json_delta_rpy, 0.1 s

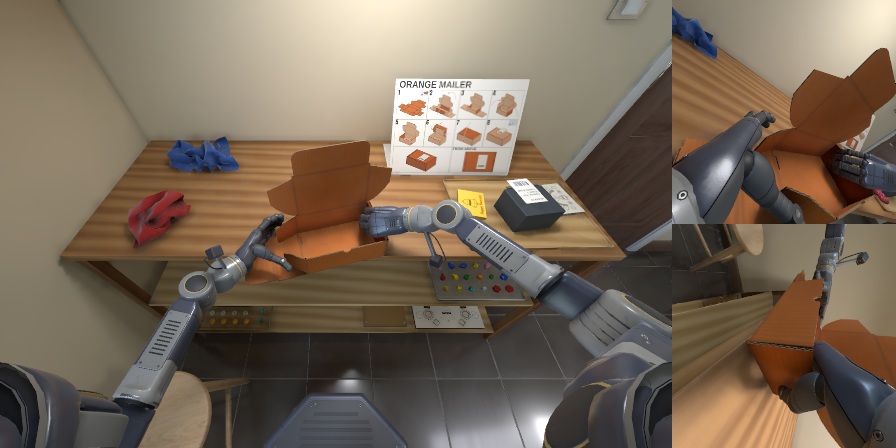R 587 -109 829, 70 16 -70, -23 97 -1, 4, tips 10 42 122, 21 60 124, 4 61 125, -12 62 121, -27 61 109. L 514 122 853, 23 -94 -24, -97 -24 0, 96, tips 15 36 107, 21 -130 107, 4 -130 109, -13 -131 104, -30 -124 85. Base. Head 0 50. Camera 110 0 1411, 64 0 -77, 0 -100 0

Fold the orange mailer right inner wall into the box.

{"right": {"position": {"x": -4.6, "y": -0.6, "z": -0.2}, "rotation": {"roll": 0.2, "pitch": -0.1, "yaw": -1.2}, "grip": 0.00}, "left": {"position": {"x": 0.2, "y": 0.8, "z": 0.2}, "rotation": {"roll": 0.0, "pitch": 0.0, "yaw": -1.3}}}
